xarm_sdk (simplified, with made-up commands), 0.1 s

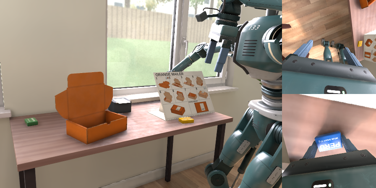R 333 -636 15, -8 7 -99, 59 81 1, 75. L 338 269 369, 14 -17 -98, -1 -99 17, 102. Base. Camera 569 985 410, 0 -98 -20, -100 0 4
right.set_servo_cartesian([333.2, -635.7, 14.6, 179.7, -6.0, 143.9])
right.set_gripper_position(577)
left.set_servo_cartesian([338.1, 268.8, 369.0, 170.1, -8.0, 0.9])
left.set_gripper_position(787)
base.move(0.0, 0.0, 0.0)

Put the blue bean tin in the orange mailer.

right.set_servo_cartesian([333.9, -636.0, 22.1, 179.7, -5.9, 143.9])
right.set_gripper_position(510)
